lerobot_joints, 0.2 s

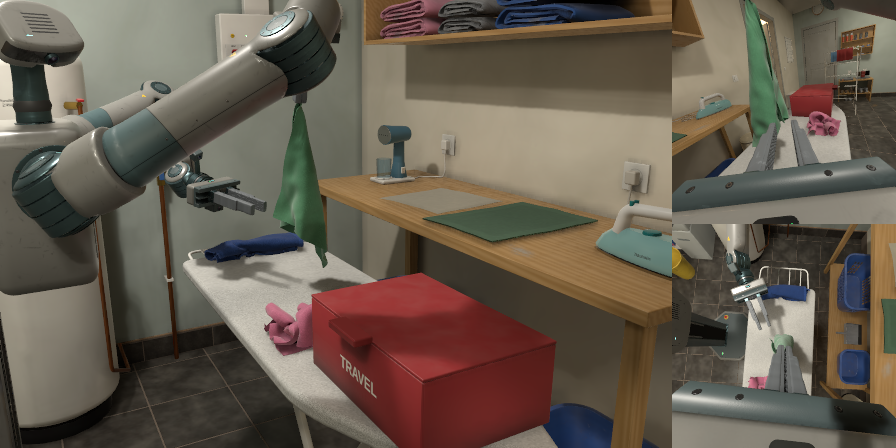R joints 122 28 -79 83 -55 100 -18, 560 -79 1308, 0 31 -95, 100 -8 -3, 2. L joints 112 45 -137 144 -47 -38 -49, 480 8 1061, 42 -90 -14, -91 -42 0, 27. Torso joints 664. Base. Camera 38 -1261 1369, 44 86 -25, 89 -46 -2
{"right_j1.pos": 121.6, "right_j2.pos": 27.9, "right_j3.pos": -79.3, "right_j4.pos": 83.1, "right_j5.pos": -55.0, "right_j6.pos": 100.4, "right_j7.pos": -18.0, "right_grip.pos": 1, "left_j1.pos": 112.2, "left_j2.pos": 44.8, "left_j3.pos": -137.3, "left_j4.pos": 144.3, "left_j5.pos": -46.9, "left_j6.pos": -37.8, "left_j7.pos": -49.2, "left_grip.pos": 21, "t1.pos": 664.2, "forward.pos": 0.0, "left.pos": 0.0, "turn_left.pos": 0.0}

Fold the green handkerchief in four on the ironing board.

{"right_j1.pos": 121.7, "right_j2.pos": 27.8, "right_j3.pos": -79.3, "right_j4.pos": 82.9, "right_j5.pos": -54.9, "right_j6.pos": 100.6, "right_j7.pos": -18.1, "right_grip.pos": 0, "left_j1.pos": 111.2, "left_j2.pos": 44.2, "left_j3.pos": -135.8, "left_j4.pos": 144.1, "left_j5.pos": -45.2, "left_j6.pos": -38.0, "left_j7.pos": -50.6, "left_grip.pos": 21, "t1.pos": 663.4, "forward.pos": 0.0, "left.pos": -0.1, "turn_left.pos": 0.0}
